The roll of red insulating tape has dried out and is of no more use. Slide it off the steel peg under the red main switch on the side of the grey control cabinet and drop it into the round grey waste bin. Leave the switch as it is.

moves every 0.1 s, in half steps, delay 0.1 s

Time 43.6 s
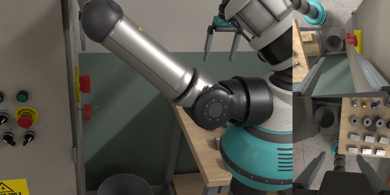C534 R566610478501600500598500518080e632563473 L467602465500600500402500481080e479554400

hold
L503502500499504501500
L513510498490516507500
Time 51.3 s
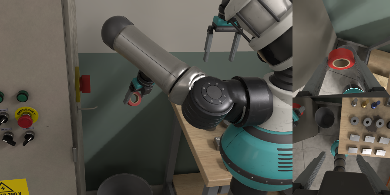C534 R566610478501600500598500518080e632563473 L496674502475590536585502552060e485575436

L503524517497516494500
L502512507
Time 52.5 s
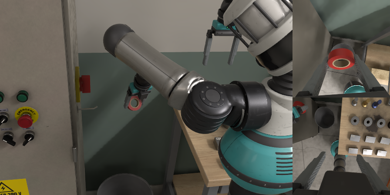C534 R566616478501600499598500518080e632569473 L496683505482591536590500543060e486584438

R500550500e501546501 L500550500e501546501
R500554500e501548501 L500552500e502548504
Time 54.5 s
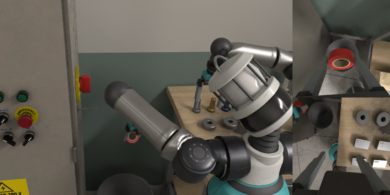C534 R566661478501600500598500518080e632613474 L496728505482591537590500543060e486629439

R500538500e500538500 L500538500e499538499
R500538500e500538500 L500538500e499538499
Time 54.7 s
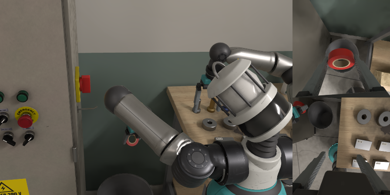C534 R566665478501600500598500518080e632617474 L496733505482591537590500543060e486633439

R500538500e500538500 L500538500e499538499
R500538500e500540500 L500538500e500538500
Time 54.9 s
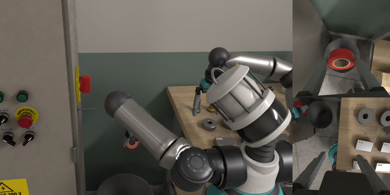C534 R566669478501600500598500518080e632622474 L496737505482591537590500543060e486637438

R500540500e500540500 L500538500e500538500
R500540500e500540500 L500538500e500538500
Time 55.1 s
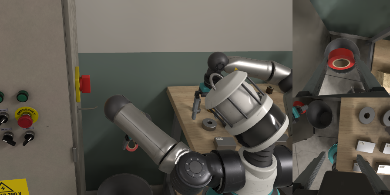C534 R566674478501600500598500518080e632626474 L496741505482591536590500543060e486641438

R500540500e500540500 L500540500e500540500
R500538500e500540500 L500540500e499540499
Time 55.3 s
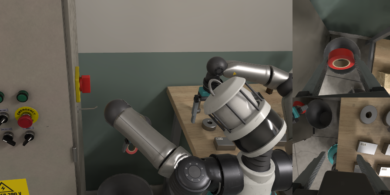C534 R566677478501600500598500518080e632628474 L496744505482591536590500543060e486643438

R500534500e500536497 L501534501e500536497
R500526500e498532496 L500526500e498530496
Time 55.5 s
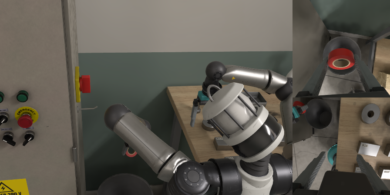C534 R566682478501600500598500518080e632634473 L496750505482591536590500543060e486650438

R500518500e499524499 L501518499e498522496
R500510500 L500508500
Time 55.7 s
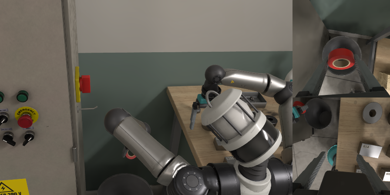C534 R566685478501600500598500518080e632637473 L496752505482591536590500543060e486652438

R500504500
hold
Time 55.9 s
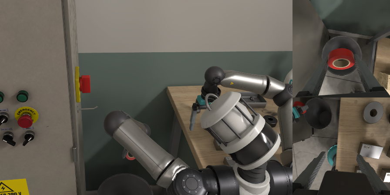C534 R566685478501600500598500518080e632637473 L497753505482591537590500543060e486653438

hold
hold
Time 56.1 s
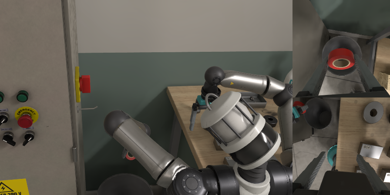C534 R566685478501600500598500518080e632637473 L496753505482591537590500543060e486653438

hold
L500502500500500500519
hold
L500500500
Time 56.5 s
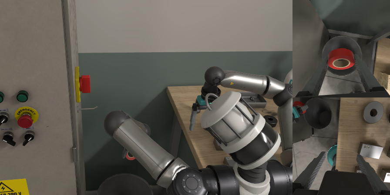C534 R566685478501600500598500518080e632638473 L496753505482591536590500543060e486653438

hold
hold
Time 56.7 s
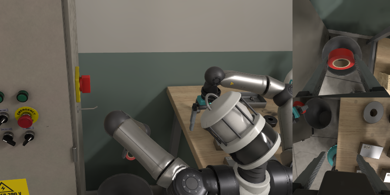C534 R566685478501600500598500518080e632638473 L497753505482591537590500543060e486653438

hold
hold
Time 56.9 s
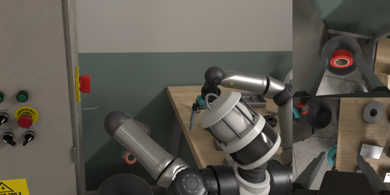C534 R566685478501600500598500518080e632638473 L497753505482591537590500543077e486653438

hold
L501494501
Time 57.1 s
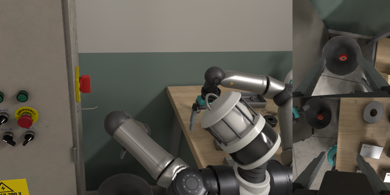C534 R566685478501600500598500518080e632638473 L497753505482591537590500543079e486653438

L506484500
L511466500
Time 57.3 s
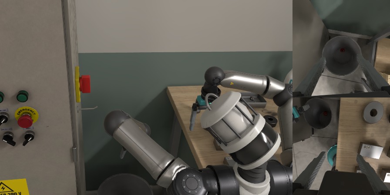C534 R566685478501600500598500518080e632638473 L497751505482591537590500543079e486652438

L516446501
L521432504
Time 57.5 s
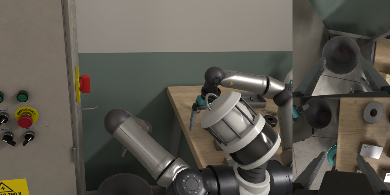C534 R566685478501600500598500518080e632638473 L499746505482591537590500543079e486648436

L521426504
L518438504
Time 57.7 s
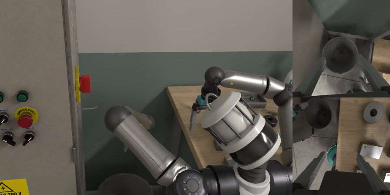C534 R566685478501600499598500518080e632638473 L501737506482591537590500543079e487644435

L513458501
L507478501
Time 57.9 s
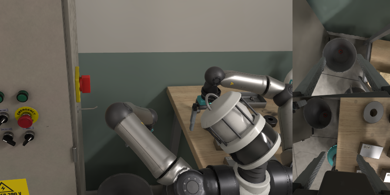C534 R566685478501600500598500518080e632638473 L503732506482591537590500543079e487641434

L503490500
hold
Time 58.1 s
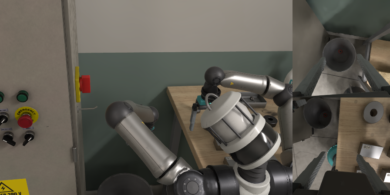C534 R566685478501600500598500518080e632638473 L503731506482591537590500543079e487640433

hold
hold
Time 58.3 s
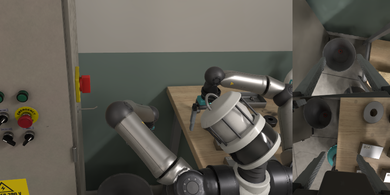C534 R566685478501600500598500518080e632638473 L503731506482591537590500543079e487640433

hold
hold
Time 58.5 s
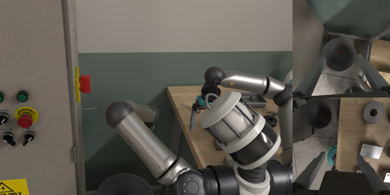C534 R566685478501600500598500518080e632638473 L503731506482591537590500543079e487640433

hold
hold
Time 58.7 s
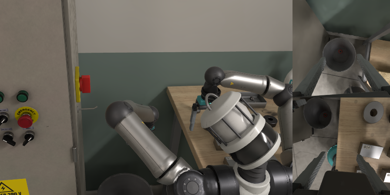C534 R566685478501600500598500518080e632638473 L503731506482591537590500543079e487640433

hold
hold
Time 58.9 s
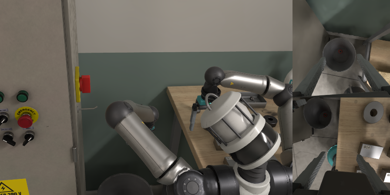C534 R566685478501600500598500518080e632638473 L503731506482591537590500543079e487640433

done
